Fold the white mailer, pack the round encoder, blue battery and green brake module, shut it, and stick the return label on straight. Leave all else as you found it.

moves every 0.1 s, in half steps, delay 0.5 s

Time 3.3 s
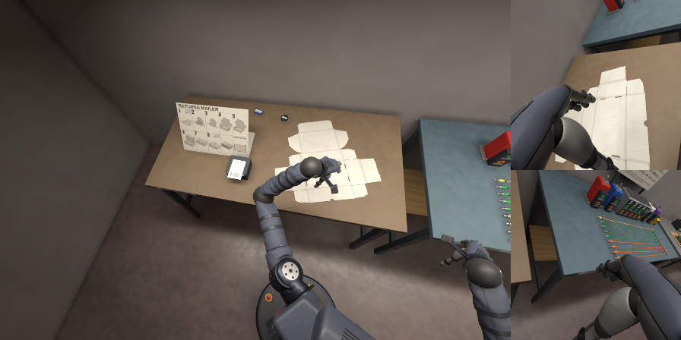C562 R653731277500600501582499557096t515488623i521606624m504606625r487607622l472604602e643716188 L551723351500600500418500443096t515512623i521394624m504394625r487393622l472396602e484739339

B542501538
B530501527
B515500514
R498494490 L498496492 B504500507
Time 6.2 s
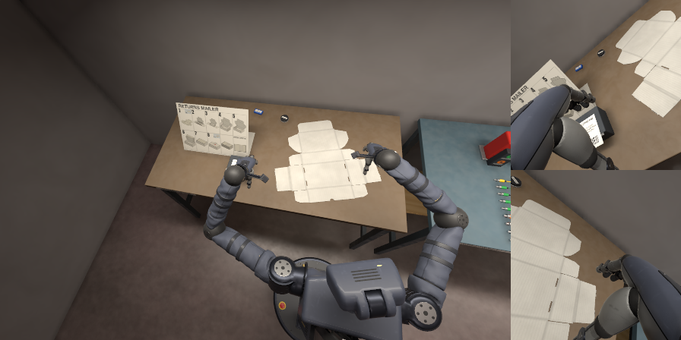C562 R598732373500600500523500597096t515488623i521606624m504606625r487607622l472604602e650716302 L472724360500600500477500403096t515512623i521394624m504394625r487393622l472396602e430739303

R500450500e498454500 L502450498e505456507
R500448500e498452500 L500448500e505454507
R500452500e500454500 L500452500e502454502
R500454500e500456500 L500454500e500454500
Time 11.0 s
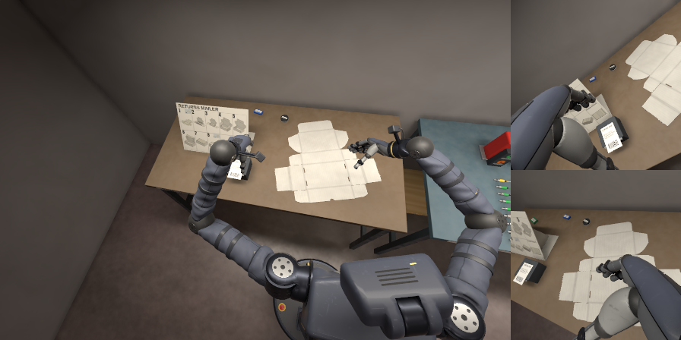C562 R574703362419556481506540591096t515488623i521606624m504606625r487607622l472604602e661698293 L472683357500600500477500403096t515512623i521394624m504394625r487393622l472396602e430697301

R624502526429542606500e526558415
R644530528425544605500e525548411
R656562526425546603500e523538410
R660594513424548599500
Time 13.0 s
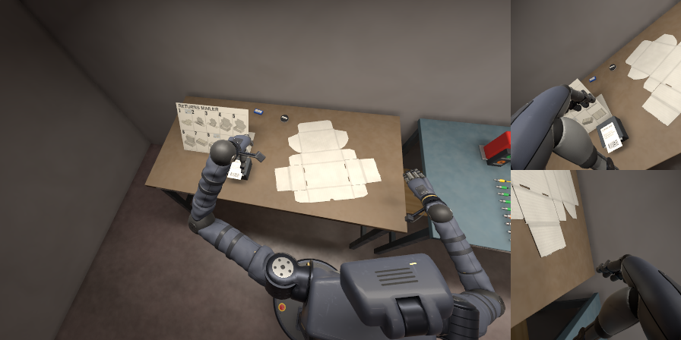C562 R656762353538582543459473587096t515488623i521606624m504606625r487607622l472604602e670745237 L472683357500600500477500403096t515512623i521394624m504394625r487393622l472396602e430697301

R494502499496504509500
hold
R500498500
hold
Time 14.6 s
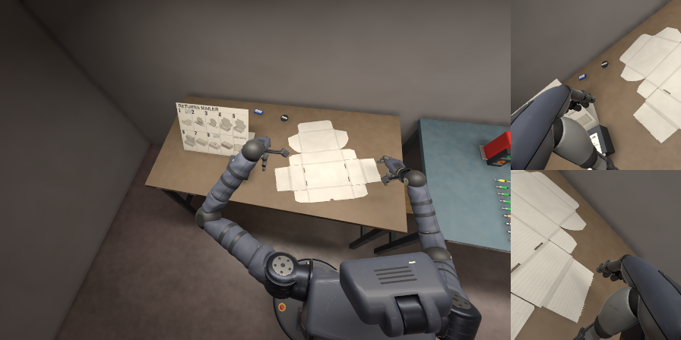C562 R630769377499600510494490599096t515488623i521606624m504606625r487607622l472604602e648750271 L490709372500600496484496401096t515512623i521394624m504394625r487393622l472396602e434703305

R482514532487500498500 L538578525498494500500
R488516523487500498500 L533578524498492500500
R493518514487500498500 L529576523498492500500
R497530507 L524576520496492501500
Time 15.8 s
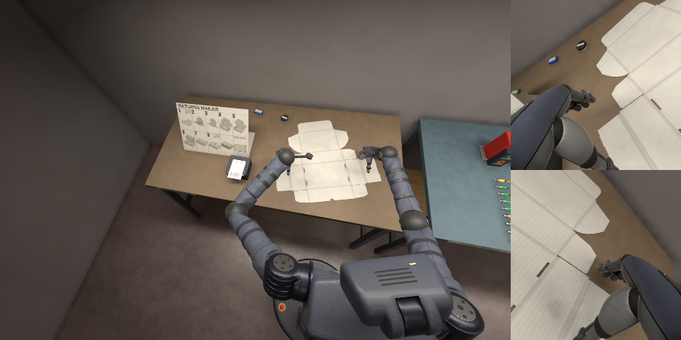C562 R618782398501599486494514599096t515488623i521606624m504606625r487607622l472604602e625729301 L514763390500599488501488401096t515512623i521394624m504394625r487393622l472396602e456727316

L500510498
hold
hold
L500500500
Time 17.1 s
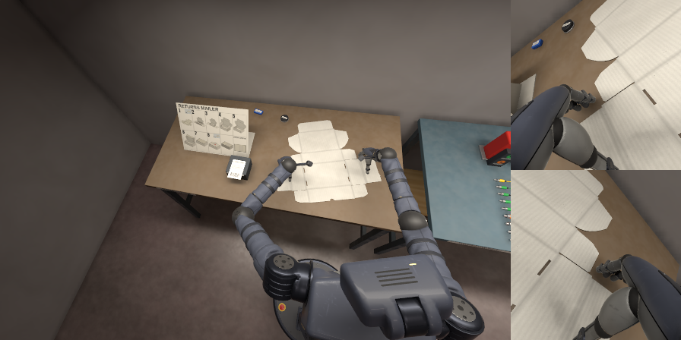C562 R618786398501599486494514599096t515488623i521606624m504606625r487607622l472604602e624729301 L516786391501599486506486401096t515512623i521394624m504394625r487393622l472396602e461736314

R507504466498504500500 L514502469500510500500
R506504468498506500500m500498501 L517502462500514500500
R506504468498506500500 L523502451498516500500
R507504466496504499500m500497501 L527502442498518500500m501503501
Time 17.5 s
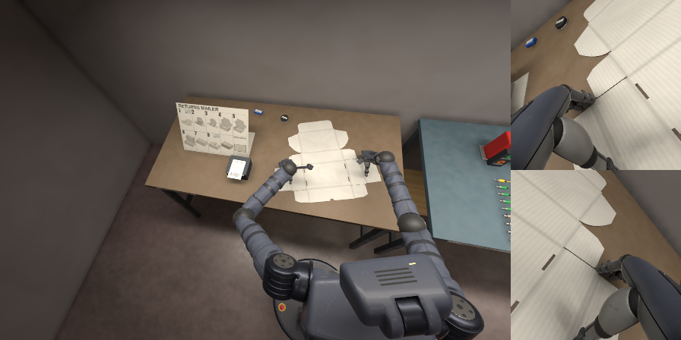C562 R618790395501599487495513599096t515488623i521606624m504608625r487607622l472604602e625732300 L517790389501599487504486401096t515512623i521394624m504394625r487393622l472396602e462738313

R509504455496506499500i500499500 L532502436498520500500
R512504438498510500500m500496500 L530502435498520500500m502503501
R515504422498512502500 L520504429498516498500
R515504411496512501500 L508504419498510498500
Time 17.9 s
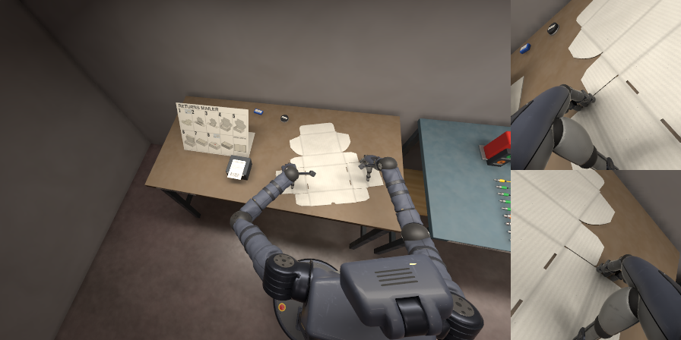C562 R619790388500599488498512599096t515488623i521606624m504608625r487607622l472604602e630740292 L520790381499599487496487401096t515512623i521394624m503391625r487393622l472396602e459739310

R514504409496512501500i500501500m502497501 L496504421498506500500e468492472
R514504409496512501500 L489504437m502503501
R515504411496512501500 L489502453
R513506412496514501500 L491502467
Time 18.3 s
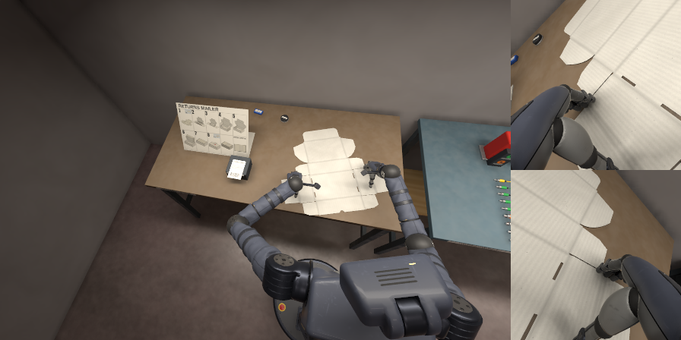C562 R621790378500599488505512599096t515488623i521605624m503607625r487607622l472604602e635747283 L526790368497599488482487402096t515512623i521394624m502393625r487393622l472396602e455740306

R509506411496512501500e526518427 L495504483m499503500
R502506408496508501500 L497504495
R495506413m498498501 Lm498502500
R489506423494502499500
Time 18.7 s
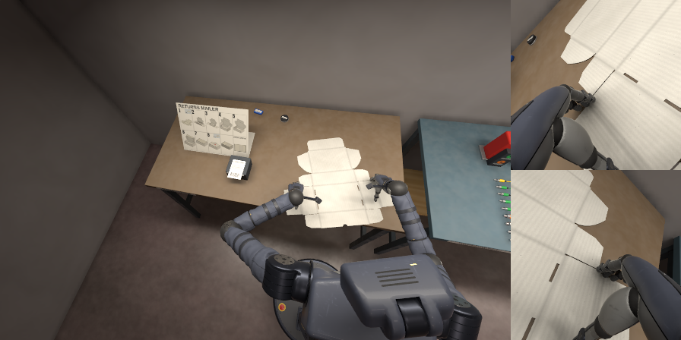C562 R624789358498599488514512598096t515488623i521606624m505606625r487607622l472604602e642756267 L525790352497599488479488403096t515512623i521394624m506393625r487393622l472396602e449739300

R488506439494502499500m498497501 Lm498502501
R491506457
R497494476m498496501 L496492503m498501501
R504470491496498501500 L495474507
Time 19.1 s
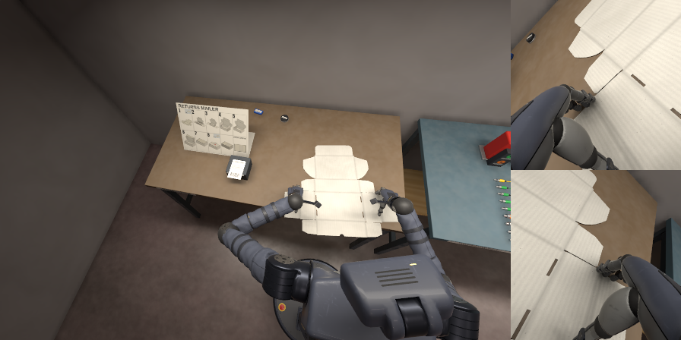C562 R625790340497599489520511597096t515488623i521606624m506607625r487607622l472604602e647760250 L525790349497599488478488403096t515512623i521394624m506394625r487393622l472396602e446739298

R509452504502492502500m500499500 L498458502t500496501i500505501r500505500l500503502
R514450507510484500500m501502500 L502450489m501499499
R518454511516476499500m501502499 L506446468t500495501i500506501r500505500l500503502
R523458514518474498500 L512442447t500493500i500506500r500505500l500504502
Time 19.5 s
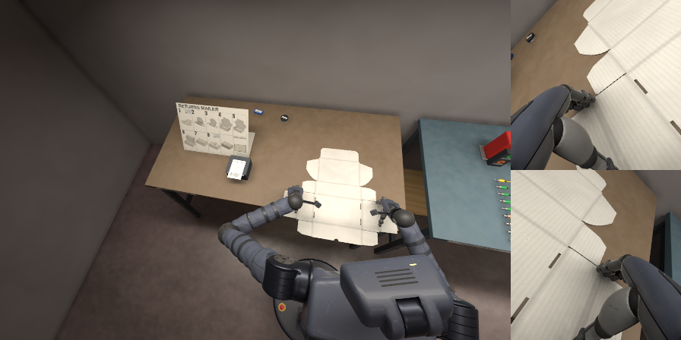C562 R623789328498599488521512597096t515488623i521606624m504607625r487607622l472604602e649762239 L525789349497599488478487403096t515512623i521394624m504395625r487393622l472396602e446739298

R526462519518474498500m500501500 L513456451t500494500m500499500r500505500
R531468524516474501500m500501500 L505480476t500495500i500504500r500505500l500503501
R527478521512480500500 Lt500494500i500505500r500505500
R513490512 Lt500494500i500505500r500505500
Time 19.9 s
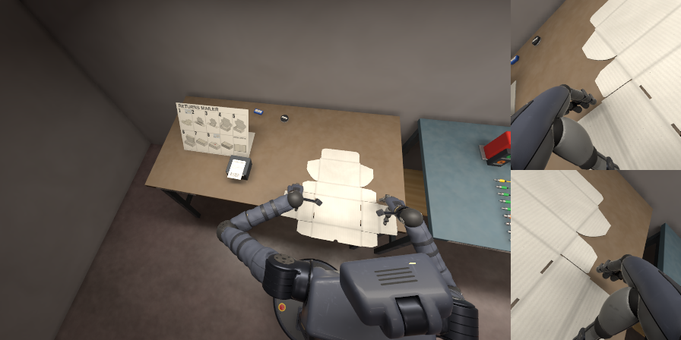C562 R625780329499600492512508599096t515488623i521606624m504605626r487607622l472604602e652759240 L524780347497599487479487403096t515508624i521399625m504395626r488398622l472398604e445736299

R502498502502498500500 Lt500494500i500505500r500505500l501506503
Lt500494500i500505500r500505500l501514504
Lt500494500i500505500r500505500
Lt500495500i500505500r500505500
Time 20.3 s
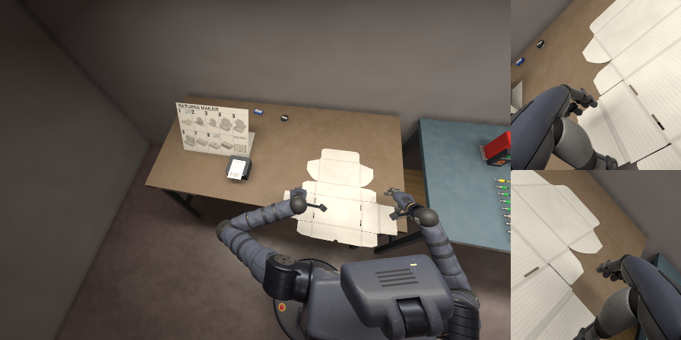C562 R632772334499600505493495600096t515488623i521606624m504606625r487607622l472604602e660754238 L526773339497599487479487403087t515501624i521405625m504394625r488404622l472403606e445735300

Lt500495500i500505500r500505500l500504500
Rt517508502i501506497m500503500r500501500 Lt500496500i500505500r500505500l500503500
Rt548539497i502518491m500516497r499508497l499502499 Lt500496500i500505500r500505500l500503500
Rt559569480i504531480m500532489r498521491l496506496 Lt500497500i500505500r500505500l500503500
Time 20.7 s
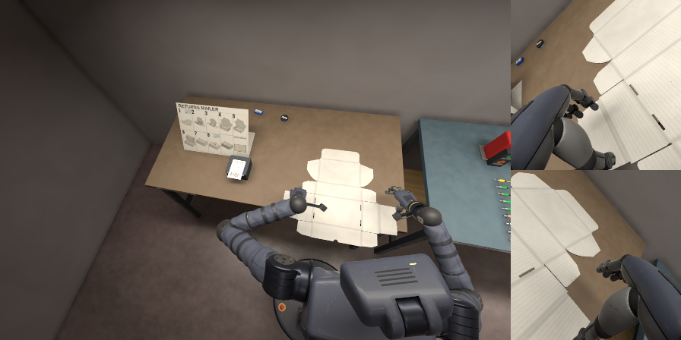C562 R632771335500600507490493599096t515488623i521606624m504606625r487607622l472604602e661753237 L526773339497599487479487403076t515494624i521412625m504394625r488410622l473413609e445735300

Rt537588460i505529478m501533485r497526486l492512490 Lt500497500i500505500r500505500l500503500
Rt496581454i503517485m501528481r496526482l491514488 Lt500497500i500505500r500505500l500503500
Rt478552469i502507492m501515488r497516486l492513487 Lt500497500i500505500r500505500l500503500
Rt482522486i501504496m500509492r498509491 Lt500497500i500505500r500505500l500503500
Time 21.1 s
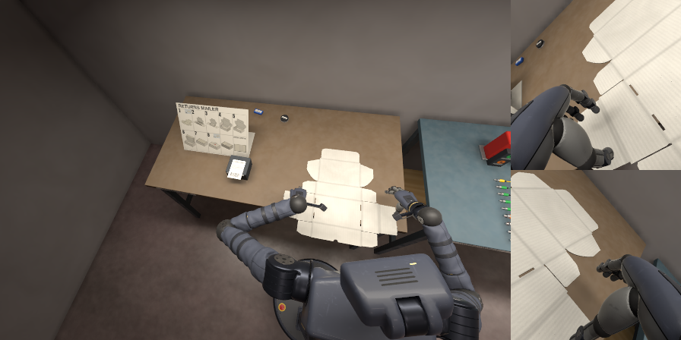C562 R633771335500600507490493599096t525492624i521609623m504608625r487608622l472604602e661753237 L526773340497599487479487403067t515488624i521419625m504394625r488417622l473419610e445735300

Rt490507496i501503496r499505495 Lt500497500i500505500r500505500l500503500
Rt496502499i500503496l499502497 Lt500497500i500505500r500505500l500503500
R511504504500494502500i500502497r500501499 L500502498502504498500t500497500i500505500r500505500l500504500
R537512513505480503500t499500501 L502504498509510494500t500497500i500505500r500505500
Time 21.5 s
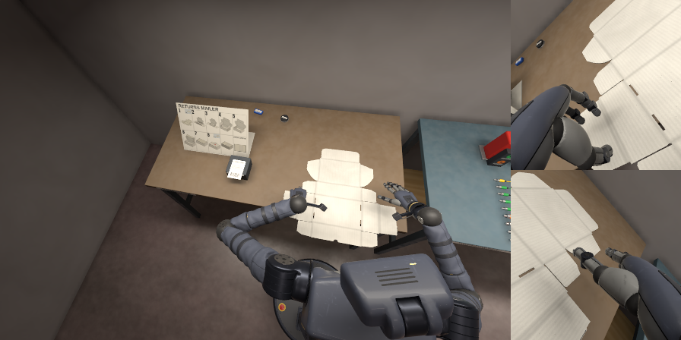C562 R633771335500600507490493599038t571590582i526639602m504648607r484638605l464617593e661753237 L526773340497599487479487403061t515485624i521425625m504394625r488423622l473423610e445735300

R557518521507470503500t499500500 L503508495516514491500t500497500i500505500r500505500l500504500
R560524523507466505500 L505510493518518490500t500497500i500505500r500505500l500505500
R552526524509464504500 L505510493518518490500t500497500i500505500r500505500l500505500
R544530526509464504500t501500500 L506510491518518490500t500497500i500505500r500505500l500506500
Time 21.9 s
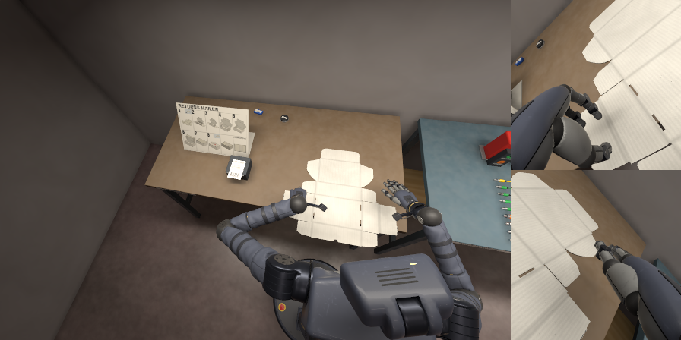C562 R633772335499600507490493599029t556604574i527643598m504654602r482645597l461621588e661753237 L526773340497599487478487403054t515481624i521431625m504394625r488429622l473427610e445735300

R536534525507466505500 L508510488518518488500t500497500i500505500r500505500l500506500
R527536525509466504500 L510510488518516488500t500497500i500505500r500505500l500506500
R521538524509466502500 L512510487518516490500t500497500i500506500r500505500l500506500e481490477
R519540523509466502500 L513510485520518490500t500496500i500506500r500505500l500506500
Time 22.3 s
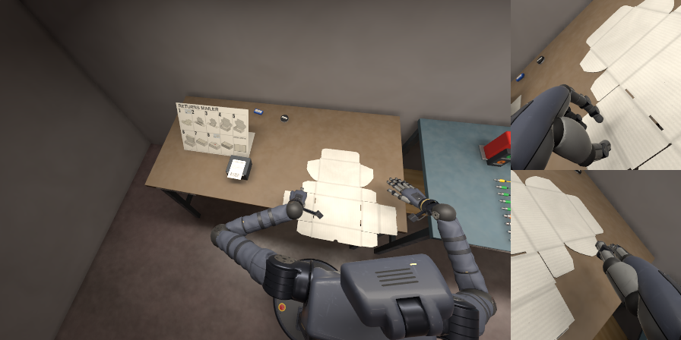C562 R644776340495599511467488594030t555604574i527644596m504653602r482645598l461620589e667748236 L527775339502600499467500406048t515478624i521437625m504394625r488435622l473432610e440734295

R513542524509466504500 L513512485520518490500i500506500r500505500l500506500
R505544525509468506500 L515512483518518488500t499496500r500505500l500505499
R497548525510470508500 L515512483518518488500t499496500
R486554523510474510500 L517512482518518490500t500496500
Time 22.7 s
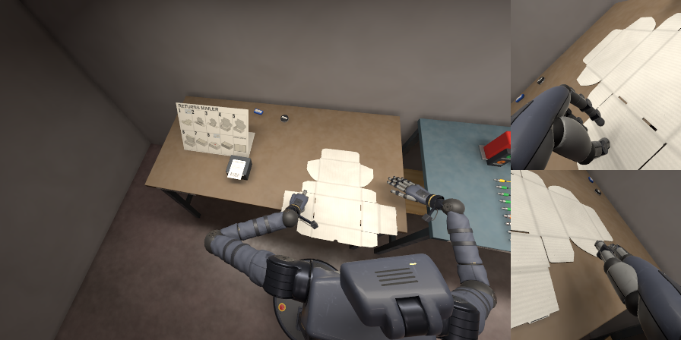C562 R651784346488598514444481581030t556604574i527644596m504653602r482645598l461620589e668746241 L529777337511599512455516412041t516474624i521443626m504394625r488442622l472440610e435731288

R482548520508480511500 L519512482516516491500t500496500
R488526511505490505500 L518512480516514491500t500496500
L522512469516512489500t500496500
R502500498 L534510448514508489500t500496500
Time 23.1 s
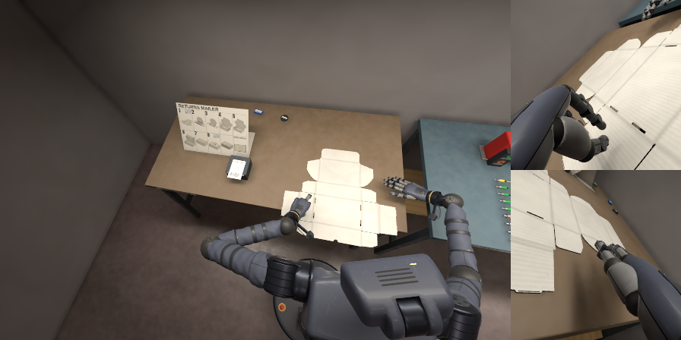C562 R653793351479596517427473563030t556604574i527644596m504653602r482645598l461620589e664747253 L533779334521595525445532423034t515470624i521449626m504394625r488448622l472447609e432731283

L544510432510502490500t500496500
L549510419510500490500t500496500e533556430
L549512417511500492500t500496500e534550424
L539512431511500492500t500495500
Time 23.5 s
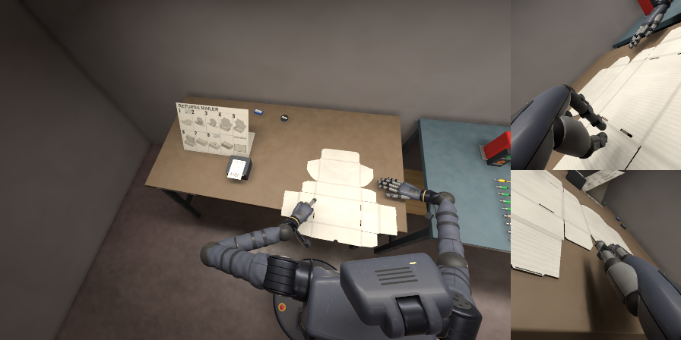C562 R649801355471594519422465552030t556604574i527644596m504653602r482645598l461620589e657747265 L538782330531589534440546435029t515465624i521450626m504394625r488449622l472447609e431733277

L527518452509500492500t501493497i500504498m500503500r500480500l500483501
L513528475505500495500t500497499i500501499m500502500r499486500l500484501
L503534495502500498500t500498500m500505500r500504500l501503500
L500534502i500501500m500505500r500506500l501507499
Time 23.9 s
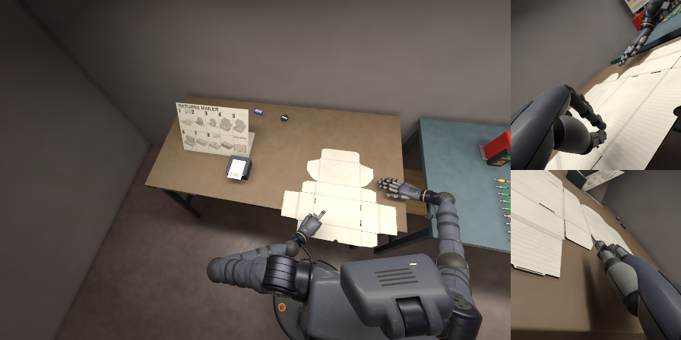C562 R650801355472594519422466552030t556604574i527644596m504653602r482645598l461620589e657747265 L548784314539583540442556441025t515461625i521449626m504394625r488449622l472447609e436744263

L500532502m500505500r501507499l501508499
L500530500m500505500r500506499l501505500
R485502507500498500500 L500526498m500505500r500506500l500504500
R449510529500490502500 L500514498m500505500
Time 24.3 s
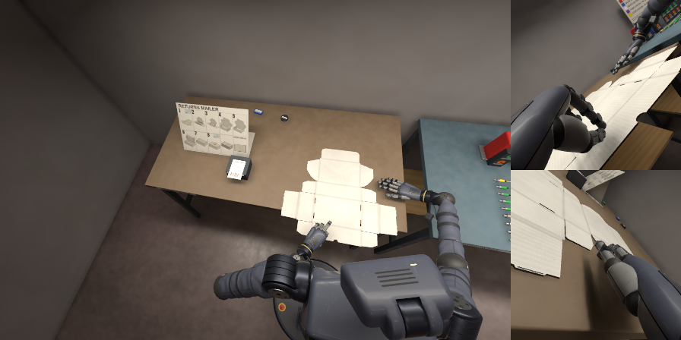C562 R650801355472594519422466552030t556604574i527644596m504653602r482645598l461620589e657747265 L553788306542579545445562444022t515459624i521448626m504396625r487435622l472434610e443750249

R417516543503486504500 L498504502m500505500
R407514545 Lm500505500
R412510540 Lm500505500
R420506537 Lm500505500
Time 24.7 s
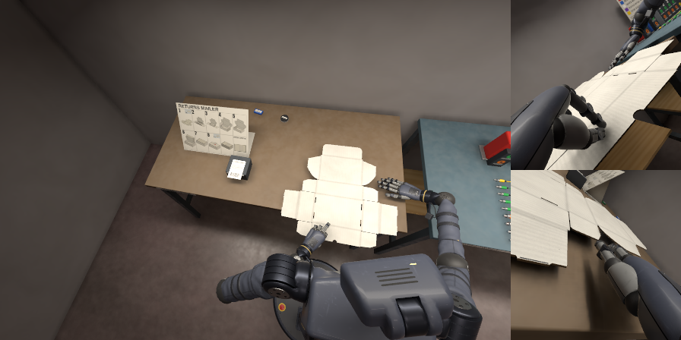C562 R649801355472594519422466552030t556604574i527644596m504653602r482645598l461620589e657747265 L553795306543579545445562444018t515458625i521447626m504402625r487446622l472445610e445752245

R436504529500500500500 L500494498m500505500
R466502515 L500476500m500505500e491492514
Rm500501498 L501462504500496500500m500505500e489492516
R500500498 L506454509502490498500m500505500
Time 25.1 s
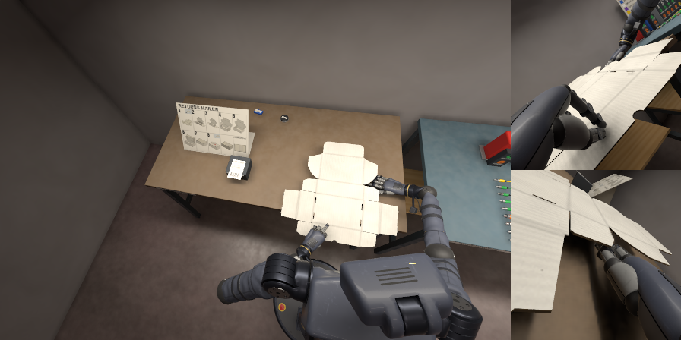C562 R632804364469593518419464547030t556604574i527644596m504653602r482645598l461620589e649747273 L553796306543579544445562444015t515458625i521447626m504409625r487449622l473447609e446753244

Rm500500499 L510454520502484498500m500505500
L519460545502474498500m500505500
Rm500499501 L528470570504468497500m500505500
L537486584504468499500m500505500e589560517
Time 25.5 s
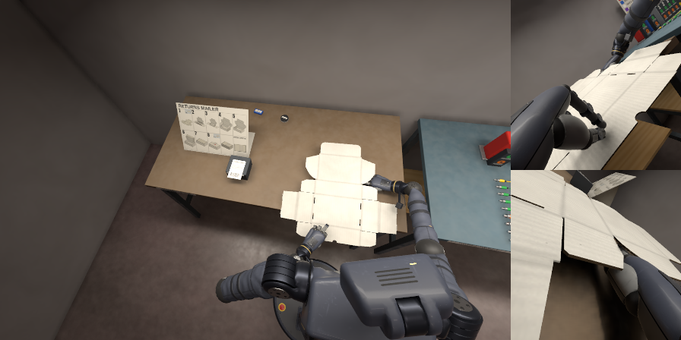C562 R621805368469593518419464547030t556604574i527644596m504653602r482645598l461620589e642748278 L553793306542579545445562443012t515458625i521448626m504415625r487449622l473447609e445752246

L544496585504468499500m500505500e600558523
Rm500500501 L545500581504466499500m500505500e609550517
L540506567504470499500m500505500e600536513
L527524544502482500500m500505500
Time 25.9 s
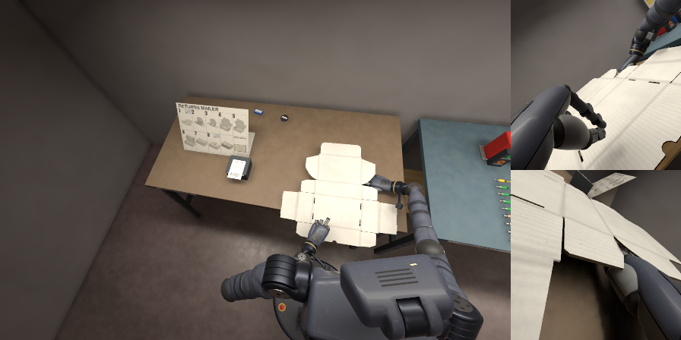C562 R621805368469593518419464547030t556604574i527644596m504653601r482645598l461620589e642748278 L556784314536577552456563436009t515459625i521448626m504421625r487449622l473447609e449755247

L515538524500492500500m500505500
Rm500500499 L506540509m500505500
Rm500500499 L500536502m500505500
L498536500500500500500m500505500
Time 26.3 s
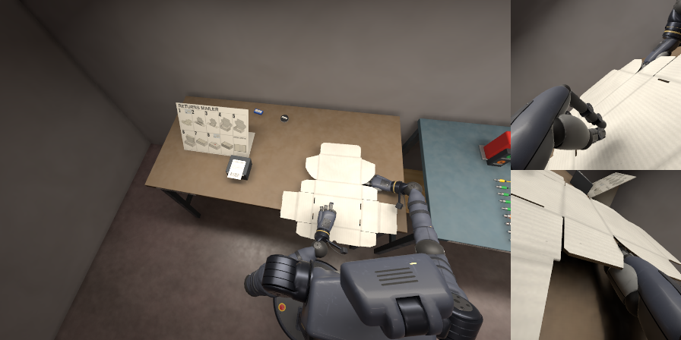C562 R621805368469593518419464547030t556604574i527644596m504653602r482645598l461620589e643748277 L564783333523576561473565429006t515459625i521448626m504428625r487449622l472447609e471768251

R496494501502500502500 L498534502t501503501m500505500
R484484499504498507500 Lm500505500
R474474491506496511500i501500500 Lm500505500
R471466479506492511500 Lm500505500
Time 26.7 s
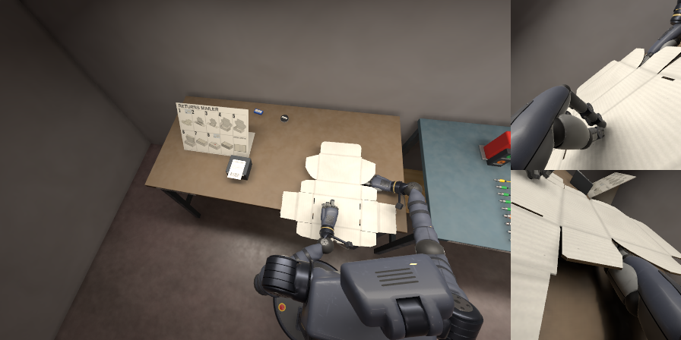C562 R621805368469593518419464547029t556604574i526643597m504653602r482645598l461620589e642748278 L567790337519575563478566428000t514455624i522446627m504434625r487449622l472447609e481770252

R474464464506490511500t503500498 Lm500506499
R477468456506488509500t504500498e521520453 L498516502m500507499
R479478447503488505500t505500497 Li500505499m500507499
R481490445500488502500t506499498 Lt502508502m500507499
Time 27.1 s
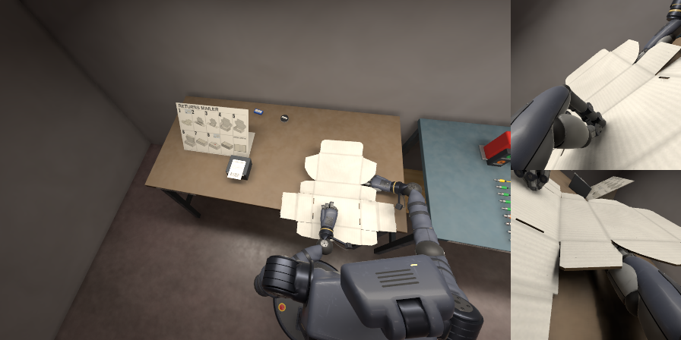C562 R619803368466592519420461546029t553604576i526643597m504653602r482645598l461620588e642749277 L567792337519575564478567429000t512449622i522444627m504439626r487449622l472447609e481770251

R484500448500490500500t507499498 Lt503499499i499510497m500505498
R489512455500494500500t508498498 Lt504486492i498516493m501508495
R491518465t508498498 Lt506473484i497523489m501512493
R496512480t506498499 Lt505476486i496522490m501511494r500504500l500504500
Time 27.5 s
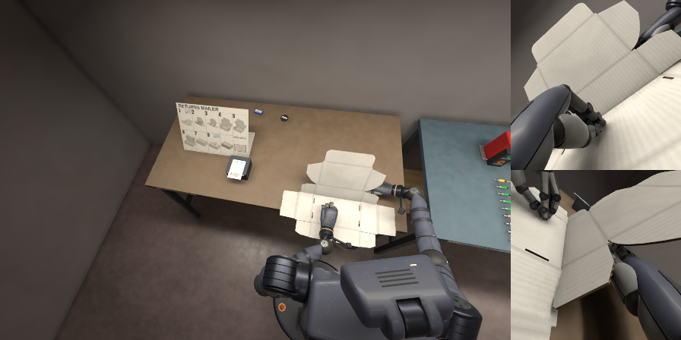C562 R614796359458589520420454538028t551605575i527643597m504653602r482645598l461620588e645753269 L568792337519575564478567429000t513449622i522444627m504442627r487449622l472447609e481771251

R499506494500498500500t507497500 Lt505481490i496518492m500509495
Rt507497501 Lt505487494i498515494m501508496r501504498
Rt507496501 Lt505492497i499512495m501506497r501504498
R502500508t507496502 Lt504497499i499509497m501504498r501503498
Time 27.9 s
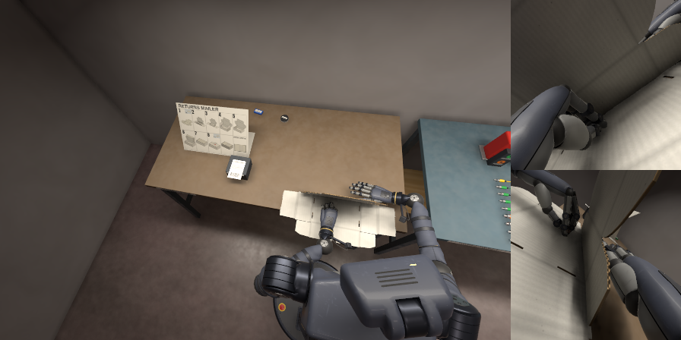C562 R610797349457588518418453534028t554606573i527643597m504653602r482645598l461621588e648757259 L567793337519575564478567429000t513448620i524448626m504444626r487449622l472447609e481771251

R509490535 Lt504502501i499506498m500503499r500502499
R518486562
R527498572t504497501
R535512564499500496500t502499501
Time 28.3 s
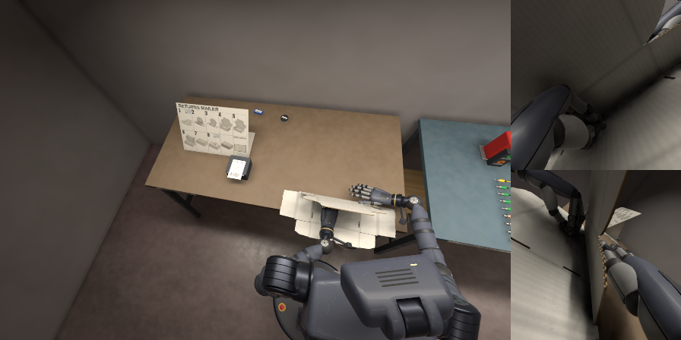C562 R610797347456588517418453534028t555605573i527643597m504653602r482645598l461621588e648758257 L568793337519575564478567429000t512448621i521449626m504444626r487450622l472451609e481771251

R545516542498504492500t499500500
R561516518498508488500t501500500
R582516500495512487500t497502499
R582514494496512489500t495502500
